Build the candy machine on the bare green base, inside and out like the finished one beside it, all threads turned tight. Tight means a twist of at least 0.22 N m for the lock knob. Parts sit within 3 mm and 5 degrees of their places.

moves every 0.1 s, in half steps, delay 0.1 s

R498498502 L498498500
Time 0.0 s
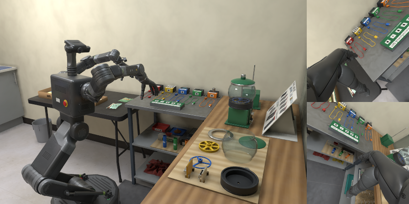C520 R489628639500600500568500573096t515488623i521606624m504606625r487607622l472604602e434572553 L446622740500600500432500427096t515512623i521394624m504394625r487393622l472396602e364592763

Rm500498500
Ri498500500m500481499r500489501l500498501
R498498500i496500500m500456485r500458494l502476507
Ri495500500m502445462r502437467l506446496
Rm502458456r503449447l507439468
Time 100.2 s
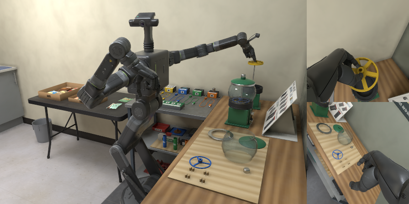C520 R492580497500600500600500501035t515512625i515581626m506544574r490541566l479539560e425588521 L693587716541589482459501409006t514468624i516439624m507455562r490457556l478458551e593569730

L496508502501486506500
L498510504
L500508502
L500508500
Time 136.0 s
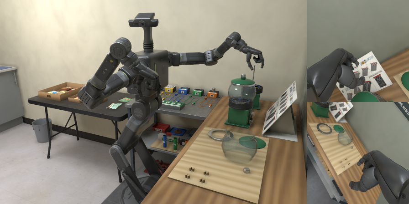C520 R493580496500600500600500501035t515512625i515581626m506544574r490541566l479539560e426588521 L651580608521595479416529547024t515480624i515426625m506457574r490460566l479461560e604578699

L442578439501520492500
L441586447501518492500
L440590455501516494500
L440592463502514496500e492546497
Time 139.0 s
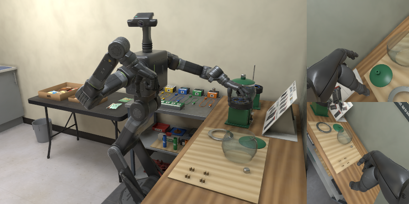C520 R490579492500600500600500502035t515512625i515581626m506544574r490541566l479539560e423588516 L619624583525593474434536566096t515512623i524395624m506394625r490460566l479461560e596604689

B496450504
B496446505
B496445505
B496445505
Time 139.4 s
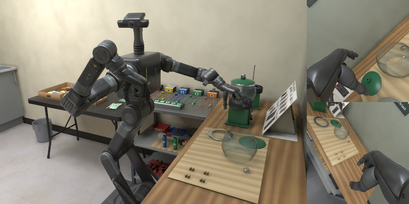C520 R480580472500600500600500503035t515512625i515581626m506544574r490541566l479539560e414588498 L608623565526593475433536565096t515512623i524395624m506394625r490460566l479461560e585604673

B496447505
B496452505
B496460504
B497467503
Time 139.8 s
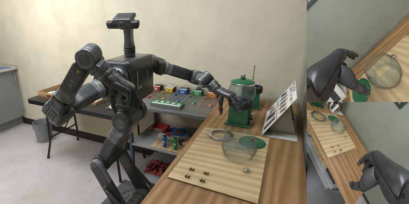C520 R470580453500600501600500505035t515512625i515581626m506544574r490541566l479539560e404588478 L597623547526593476432536564096t515512623i524395624m506394625r490460566l479461560e572604656

B498477502
B499488501
hold
hold
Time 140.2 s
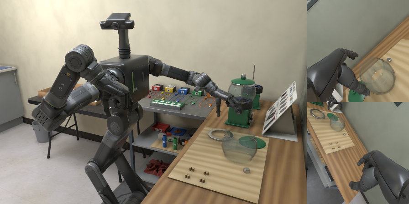C520 R467580446500600500600500505035t515512625i515581626m506544574r490541566l479539560e399588468 L593623541527593476432536564096t515512623i524395624m506394625r490460566l479461560e566604648

hold
hold
hold
hold
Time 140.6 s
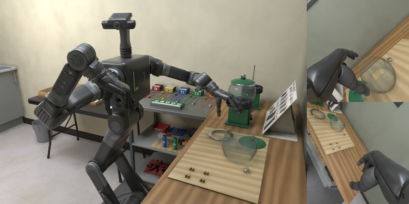C520 R467580447500600500600500505035t515512625i515581626m506544574r490541566l479539560e399588468 L593623542526593476432536564096t515512623i524395624m506394625r490460566l479461560e566604647

hold
hold
hold
hold
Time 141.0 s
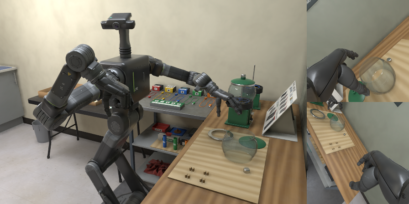C520 R467580446500600500600500505035t515512625i515581626m506544574r490541566l479539560e399588468 L593623542526593476432536564096t515512623i524395624m506394625r490460566l479461560e566604647

hold
hold
hold
hold
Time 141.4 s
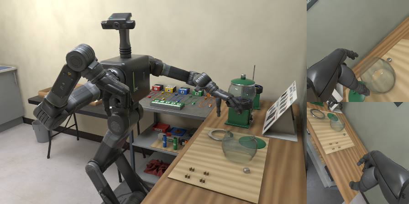C520 R467580446500600500600500505035t515512625i515581626m506544574r490541566l479539560e399588468 L593623542526593476432536564096t515512623i524395624m506394625r490460566l479461560e566604647

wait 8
L500500502t500497501i500502501m500501500
L500510498t500489501i500508501m500507500
L500526496t500484501i500513501m500512500
L500546496t500487500m500513500
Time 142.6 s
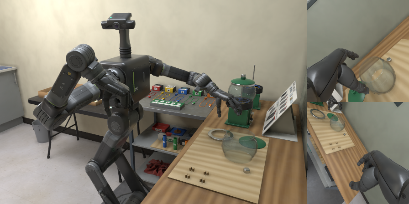C520 R467580446500600500600500505035t515512625i515581626m506544574r490541566l479539560e399588468 L593625541526593476432536564091t515505624i524401626m506398625r490460566l479461560e566604647

L500558496t500489500m500513500
L500554498t500488500i500506499m500512500
L500540500t500485500i500510499m500512500
L500524502t500487500i500511500m500512500
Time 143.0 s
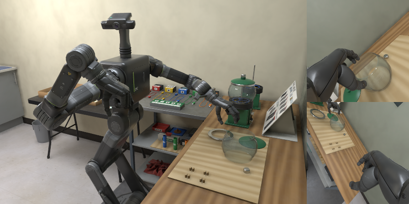C520 R467580446500600500600500505035t515512625i515581626m506544574r490541566l479539560e399588468 L593635540526593476432536564062t515489624i524411626m506415625r490460566l479461560e564610647

L500514502t500490500i500512500m500512500
Lt500491500i500512500m500512500
Lt500499500i500512500m500505500
Lt500498500i500505500m500505500
